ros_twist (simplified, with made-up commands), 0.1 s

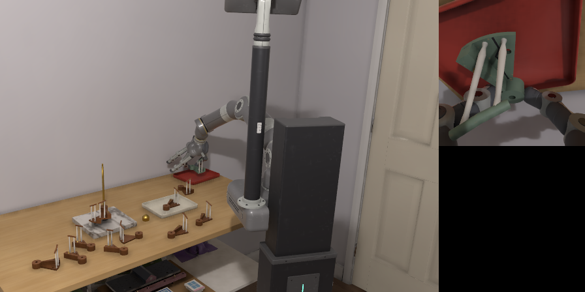R 917 132 67, 46 8 -89, -18 98 0, 23, tips 0 -24 175, 30 125 157, 0 23 177, -30 124 157. Base. Camera -1366 643 873, 92 -26 -29, -26 -96 4

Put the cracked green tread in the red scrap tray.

twist: {linear: {x: 0.007, y: 0.005, z: -0.094}, angular: {x: 0.00, y: 0.00, z: 0.00}}
gripper: {position: 0.009}
thumb: {thumb_x: 0.000, thumb_y: 0.000, thumb_z: 0.000}
index: {index_x: 0.000, index_y: 0.000, index_z: 0.000}
middle: {middle_x: 0.000, middle_y: 0.000, middle_z: 0.000}
ring: {ring_x: 0.000, ring_y: 0.000, ring_z: 0.000}
cmd_vel: {linear: {x: 0.000, y: 0.000}, angular: {z: 0.00}}
